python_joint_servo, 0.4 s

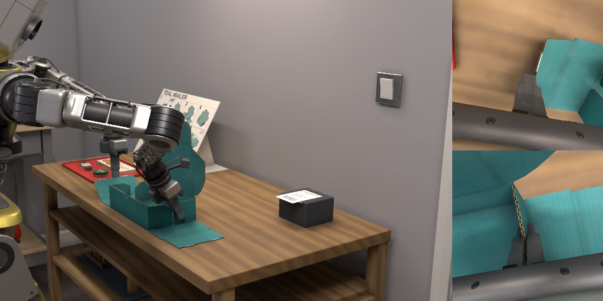R joints 81 43 -115 112 -142 60 -90, 460 -168 832, 48 0 -88, 1 -100 0, 2. L joints 93 46 -118 95 -88 62 -132, 452 228 860, 0 -5 -100, -1 -100 5, 0. Torso joints 437. Base. Camera -422 -1635 1423, 56 79 -23, 82 -58 1
right.servo_j([1.406, 0.750, -2.004, 1.948, -2.471, 1.049, -1.579])
right.gripper.move(0.002)
left.servo_j([1.623, 0.794, -2.058, 1.666, -1.534, 1.087, -2.306])
left.gripper.move(0.000)
torso.move(0.437)
base.move(0.000, 0.000, 0.000)

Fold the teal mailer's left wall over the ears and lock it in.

right.servo_j([1.388, 0.737, -2.013, 1.917, -2.469, 1.027, -1.587])
right.gripper.move(0.000)
left.servo_j([1.622, 0.802, -2.000, 1.687, -1.438, 1.037, -2.331])
torso.move(0.436)
